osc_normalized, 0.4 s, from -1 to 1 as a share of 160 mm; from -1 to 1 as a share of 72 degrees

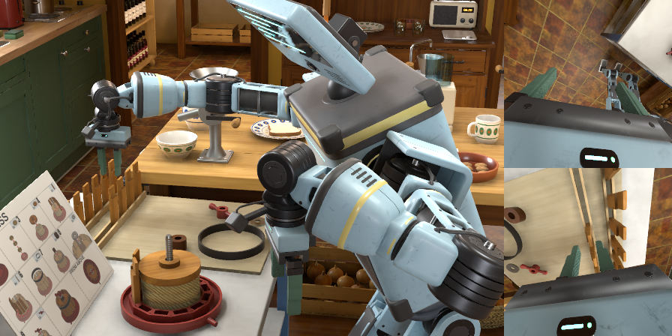R 587 -496 181, 0 1 -100, 93 -37 0, 30. L 306 411 311, 0 0 -100, 0 -100 0, 110. Base. Camera 546 1473 944, -16 -92 -37, -98 17 0

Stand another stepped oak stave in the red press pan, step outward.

[0.000, -0.033, -0.053, 0.000, 0.000, 0.000, 0.46, 0.000, 0.000, 0.000, 0.000, 0.000, 0.000, -1.00, 0.000, 0.000, 0.000]
